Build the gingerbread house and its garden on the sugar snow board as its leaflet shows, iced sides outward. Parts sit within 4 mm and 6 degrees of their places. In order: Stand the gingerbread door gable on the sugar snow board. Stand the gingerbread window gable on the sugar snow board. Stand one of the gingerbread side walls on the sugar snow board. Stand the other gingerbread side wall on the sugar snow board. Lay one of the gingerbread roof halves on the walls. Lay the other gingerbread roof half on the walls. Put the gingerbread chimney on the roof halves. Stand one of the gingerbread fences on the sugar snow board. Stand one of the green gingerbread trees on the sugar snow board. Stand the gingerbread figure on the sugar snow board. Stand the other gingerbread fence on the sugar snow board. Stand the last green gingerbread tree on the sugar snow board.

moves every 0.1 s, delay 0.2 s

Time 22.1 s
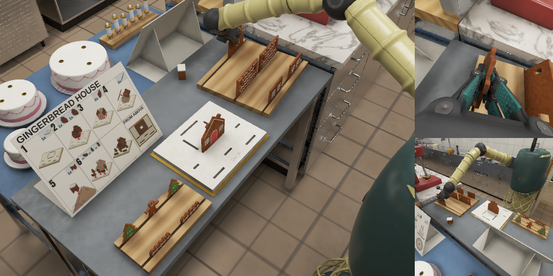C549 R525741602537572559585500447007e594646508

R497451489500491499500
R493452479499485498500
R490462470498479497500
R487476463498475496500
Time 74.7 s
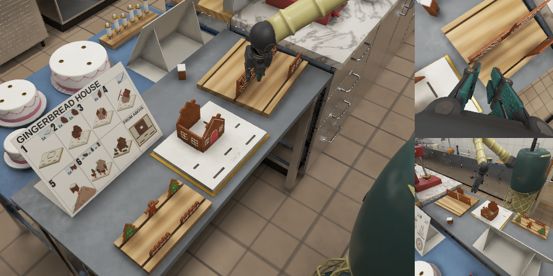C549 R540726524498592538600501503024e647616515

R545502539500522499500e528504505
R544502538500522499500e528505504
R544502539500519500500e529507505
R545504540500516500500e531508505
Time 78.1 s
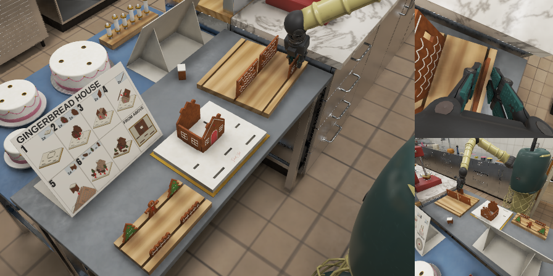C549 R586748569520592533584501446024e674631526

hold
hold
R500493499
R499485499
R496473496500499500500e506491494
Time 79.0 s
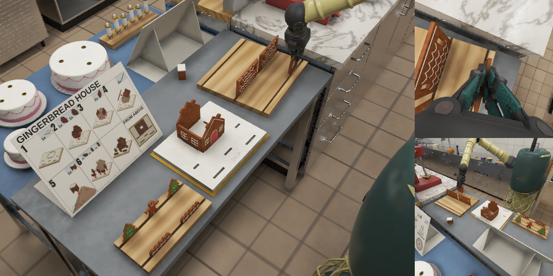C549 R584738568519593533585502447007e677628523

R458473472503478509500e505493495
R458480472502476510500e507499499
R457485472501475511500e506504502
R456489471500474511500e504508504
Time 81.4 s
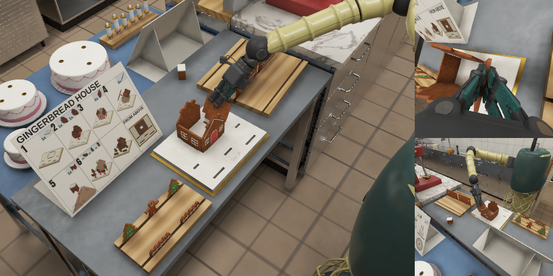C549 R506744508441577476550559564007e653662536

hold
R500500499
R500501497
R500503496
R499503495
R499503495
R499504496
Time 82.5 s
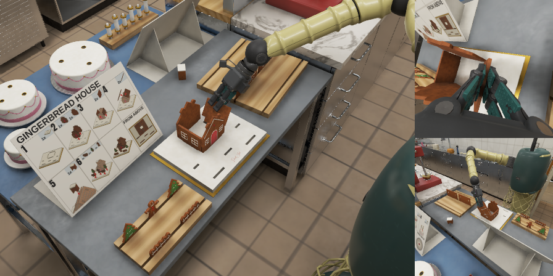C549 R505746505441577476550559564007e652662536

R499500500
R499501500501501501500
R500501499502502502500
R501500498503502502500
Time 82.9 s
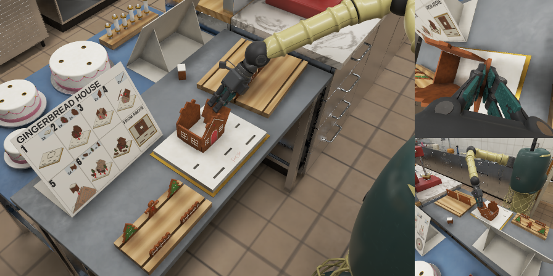C549 R505747505440577476551559563007e651661536

R501499497504502501500
R500498496505502499500
R499497496506501496500
R498497495507500494500
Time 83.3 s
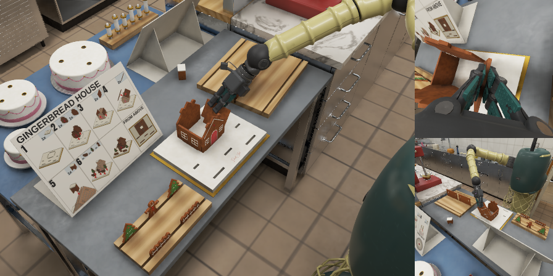C549 R505748505438576481551557564007e650656534

R497498495507500494500e482480490
R497498496507500494500e483482490
R497498496507500494500
R497498496507500495500
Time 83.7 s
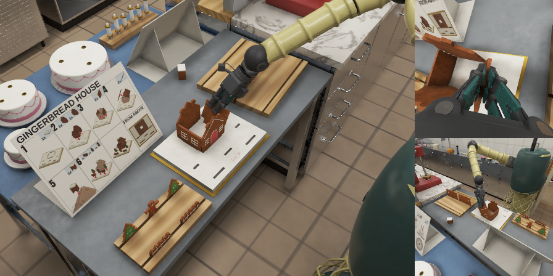C549 R505747503443581489555547569007e644647530

R497499496506500495500
R497499496506500495500
R497500496506500494500
R496500495506500494500
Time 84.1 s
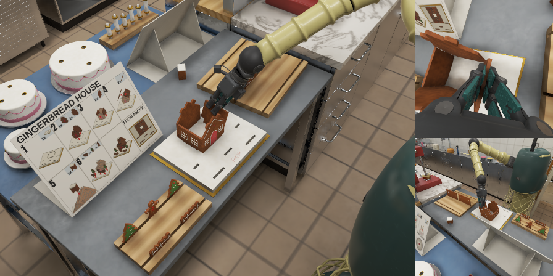C549 R503746502449586498558536573007e637639526

R496500495506500495500
R496500495506500495500
R497500495506500495500e482491489
R497500495506500495500e484492490
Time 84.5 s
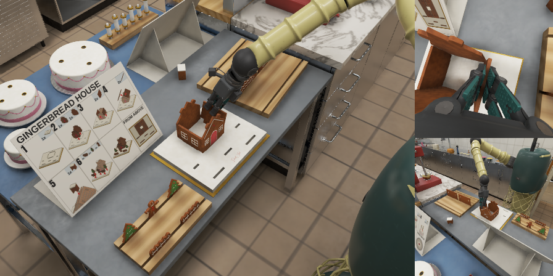C549 R502746500456589505561526575007e629634521

R497500496506500495500
R497501496506500496500
R496502495506500496500
R496502496505500495500
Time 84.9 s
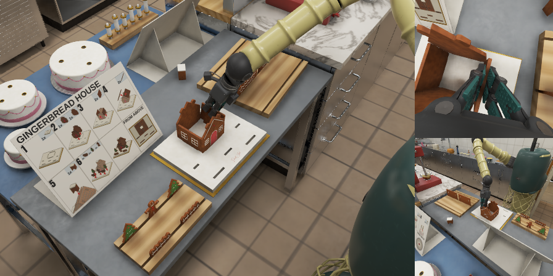C549 R501746498462592513562514577007e622630516

R497502496505500495500
R497503496505500496500
R498503497504500497500
R499502498
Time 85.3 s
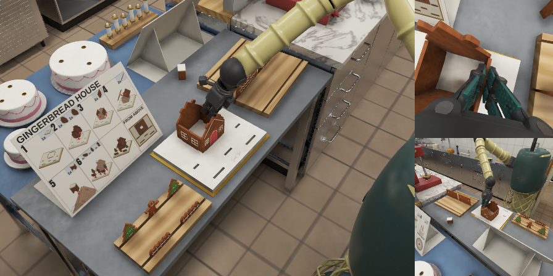C549 R499747497468593521562504578007e614626510

R500501499
hold
hold
R500501499500500500517
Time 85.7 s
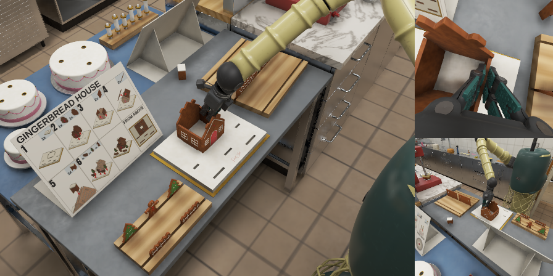C549 R499748496471593524563500578007e611625508

hold
hold
hold
hold
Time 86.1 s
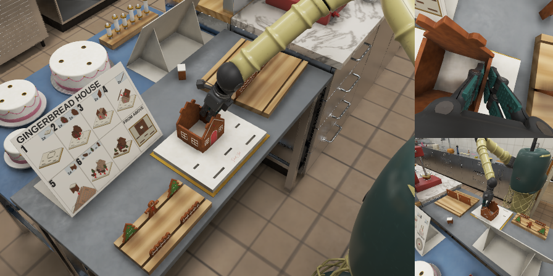C549 R499748496471593524562500578024e611626508

R500500500
hold
hold
hold
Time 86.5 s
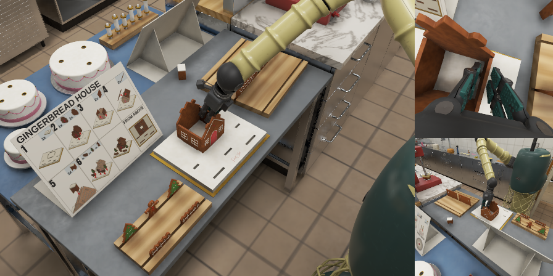C549 R499748496471592524562500578024e611626508

R502492498
R505484496e509492500
R509475496500502500500e515487499
R513471500500505500500e517484497
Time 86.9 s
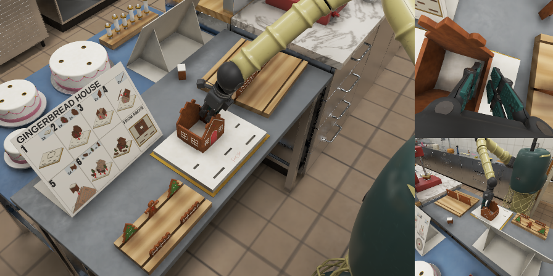C549 R500745495471592524562500578024e613624508

R516473510500513499500e516482495
R517479519499522499500e511484493
R516486522499528499500e503486491
R514490521499531499500e497488489
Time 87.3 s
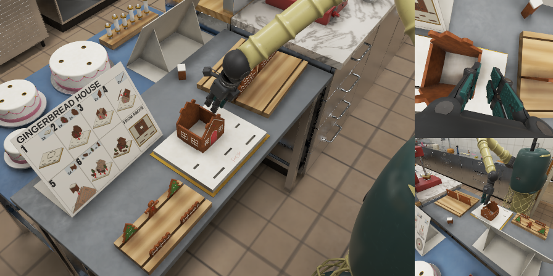C549 R505735498474593528573500569024e618618507

R511492518499533499500e492490488
R510493516499534499500e489493488
R510494514500533500500e489494489
R510493514500533500500e490495490
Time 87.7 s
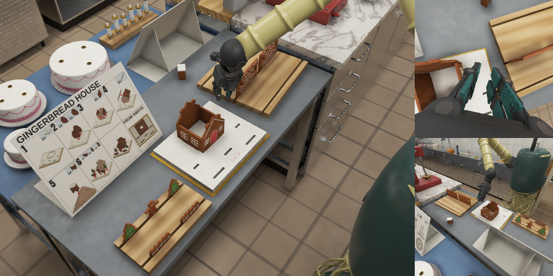C549 R511730507492593535597500523024e618612501

R510494514499533500500e490497492
R509494514499533500500e490499494
R509494514499533500500e491500495
R509494514499532500500e492500496
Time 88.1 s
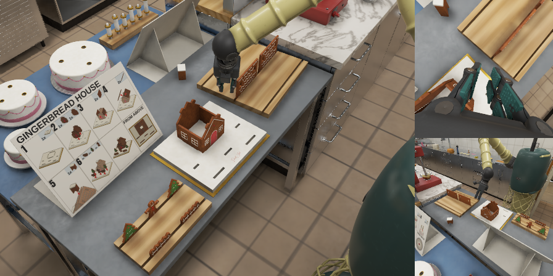C549 R515728512506594534598501480024e615611499

R509493513499532500500e494501497
R510494513499532500500e495502499
R510494513499533500500e497503500
R509494514499533501500e498502501
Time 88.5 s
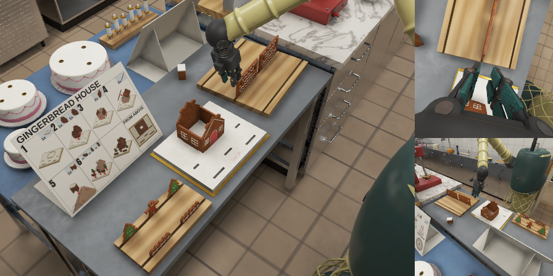C549 R519725518521594526577501437024e612611497

R509494513500532501500e500502502
R509493513500532501500
R509494513500532501500
R509493513500532501500
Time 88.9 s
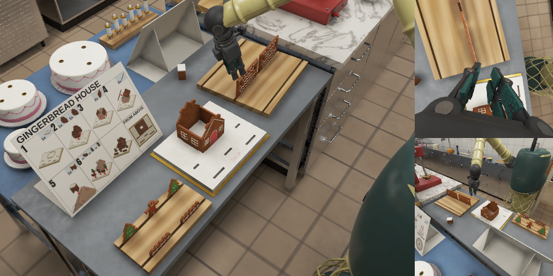C549 R523722524529595513539501408024e612612498

R509493513500533501500e505502505
R509493514500533501500
R509494514499532501500
R508494513500532501500
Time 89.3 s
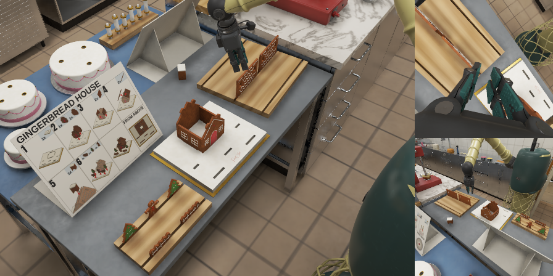C549 R527720530530595498490501400024e613612499

R508494512500532501500
R508493513500532501500e512498505
R508493514501532501500e513498505
R509494514501532501500
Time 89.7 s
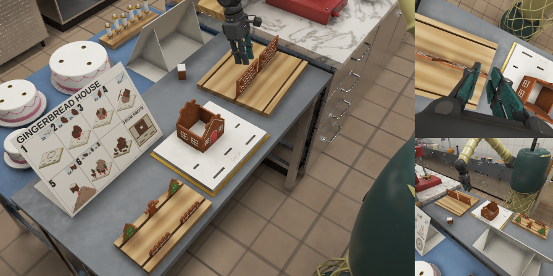C549 R530717536524596485445500416024e616612500

R508494513501532501500
R508493513501532501500
R508495514501532501500
R509496514500532501500
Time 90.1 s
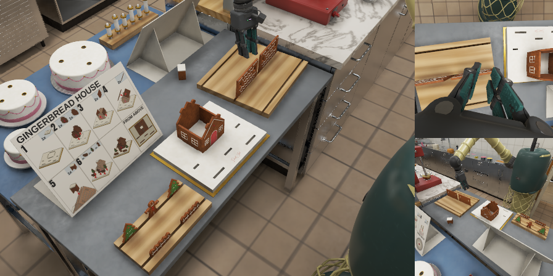C549 R534714543511597477410500457024e623609501

R509499514500533500500
R508504514501533500500e510494499
R506511511501532500500
R504519508501532500500
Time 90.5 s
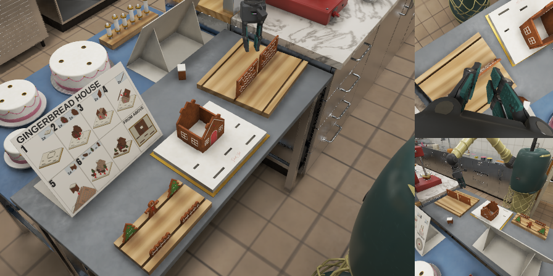C549 R538714549499597475400500505024e627606501

R501527503501530500500
R498531498501526500500
R497529496501517500500
R497524496501508500500
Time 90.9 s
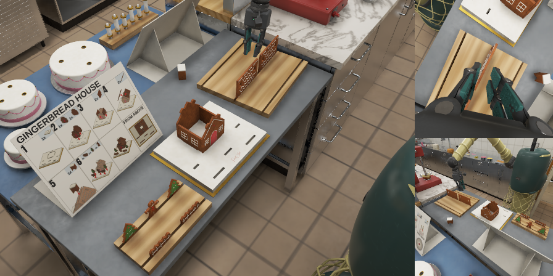C549 R539723551489597478410500543024e626605499

R498514497501503500500
hold
hold
hold
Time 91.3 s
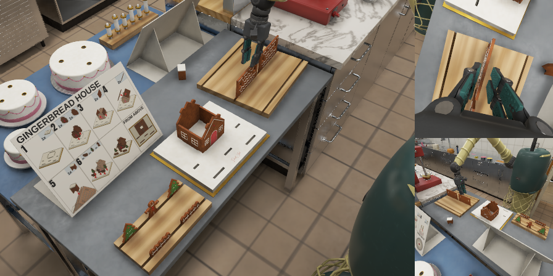C549 R538732550487597480416500554024e623607499

hold
hold
hold
R500503501
R499508501
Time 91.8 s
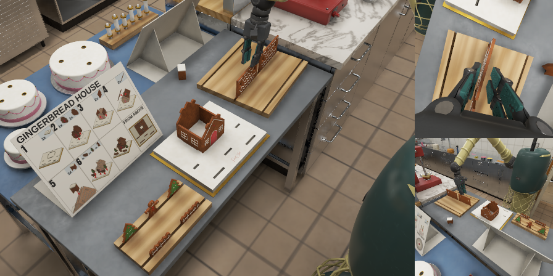C549 R538732550487597481416500554024e623606499

R498515499499500500500
R497520497
R497524496e495513508
R497524494499499500500
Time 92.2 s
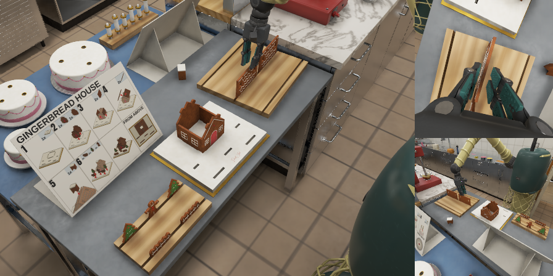C549 R538735550487597480416500554024e621608500

R498518495
R498510497500500500500
R499505498
hold
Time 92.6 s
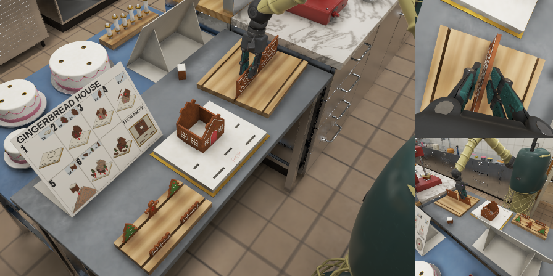C549 R536745548487597479415501553024e619613503

R500501500
R500500500500500500484
R500500499
hold
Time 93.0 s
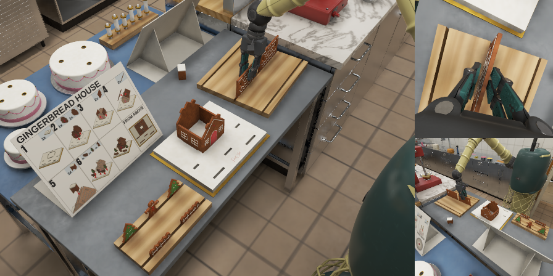C549 R536746548487597479416501554024e618614503

hold
hold
hold
R500492500
R500482499
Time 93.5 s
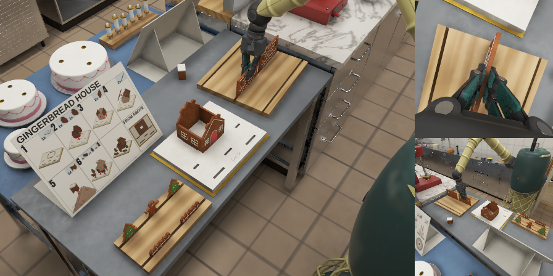C549 R536746547487597479415501553007e618614503

R499466498500497499500
R498455496500492499500
R495452493499482497500
R493456489498474495500e499493494
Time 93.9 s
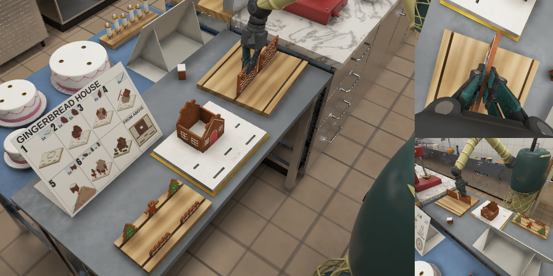C549 R536736547489597479414501551007e620610501

R490465486498469494500e492499495
R488473484499467494500
R487481481499467494500
R487485481500467494500
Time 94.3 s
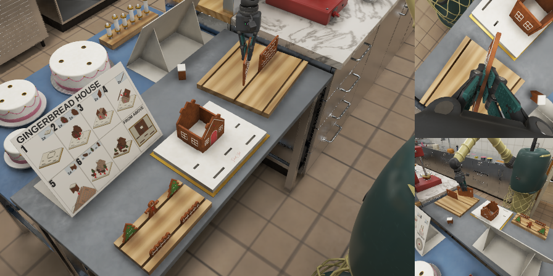C549 R533719542504597475401508514007e620606497

R487490481501467494500
R487492482501468495500
R486493480502468495500e483499487
R486494480503467495500
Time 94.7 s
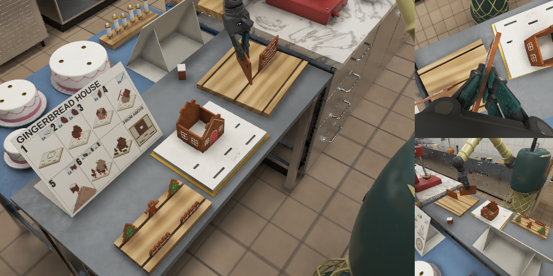C549 R528713534523596483407516466007e611606492

R486495480504467495500
R485495481504467496500
R485495481504467497500
R486496480505468497500e494490483
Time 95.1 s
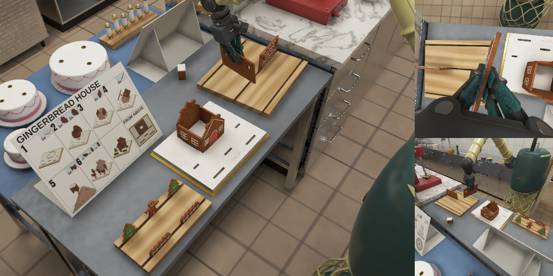C549 R521710525534594504440525424007e602604483

R486497481506468498500
R485497480505468499500
R485497480505468499500
R485497480506467500500e504487485
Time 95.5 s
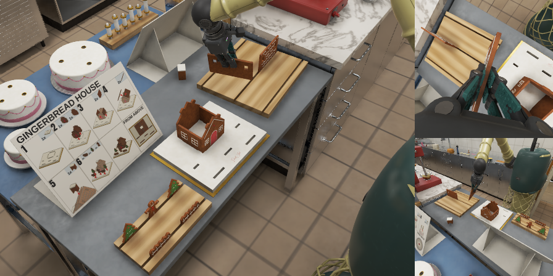C549 R516709518531592524477532408007e601601477

R484498480506467501500e508487488
R484498480505468501500e510487490
R485498480505468502500e511487492
R484498480505467503500e514488495
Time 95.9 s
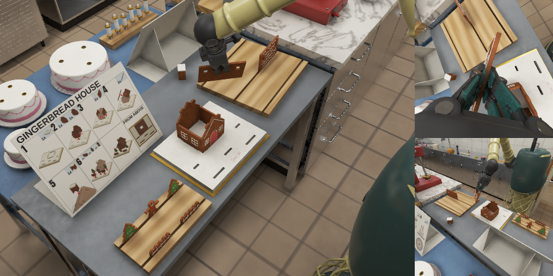C549 R509709510514589543523540411007e602595470

R485498480505467504500e516490498
R485499480504468504500e517492502
R484499480503468504500e517494506
R484500480503468505500e518496511
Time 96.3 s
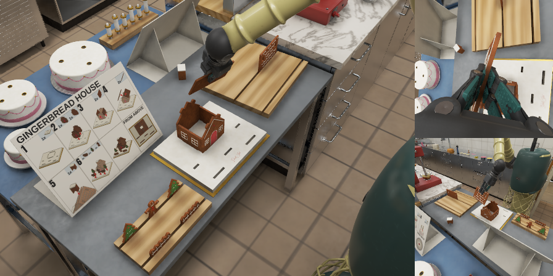C549 R502708501487585550560547435007e607590468

R484500479502467506500
R485500479501467506500
R485501480501468506500e519508526
R485502480500468506500e518514532
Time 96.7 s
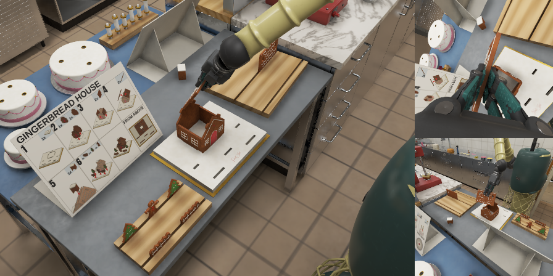C549 R495708491459582541579554472007e614589472

R484502480499467506500e518520538
R485503480499468506500e517527544
R486505481498470506500e515537551
R487506483498473505500e514549557
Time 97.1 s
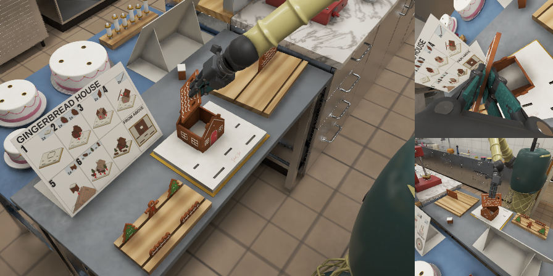C549 R488709482439577516579560511007e621594484

R489508485497475504500e513559558
R491513487497477504500e509564554
R492518489497478504500e505567548
R499526498496478504500e509572546
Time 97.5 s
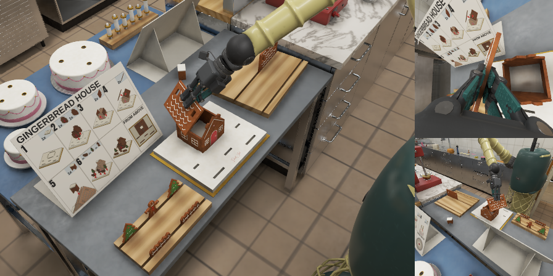C549 R483712474433574488565565539007e626612505

R509535508496479503500e515576543
R514533515497485503500e518563533
R513526516498492502500e516544521
R508515510e510524511
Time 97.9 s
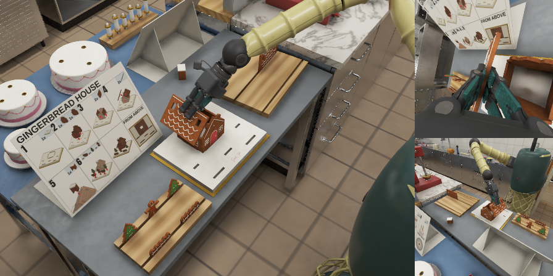C549 R484724474437570465547569554007e629640524

R503506503499499500500e505510505
R501501500e500503501
hold
hold
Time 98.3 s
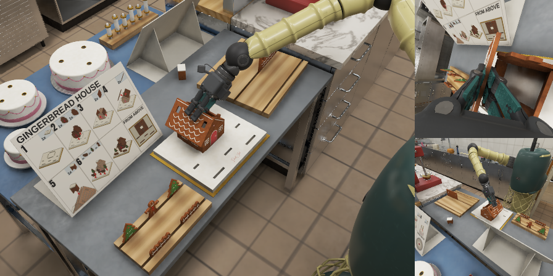C549 R487729477438568461544571555007e633652530

hold
R501500500
R502502502
R504502503
R504503502
R503503502
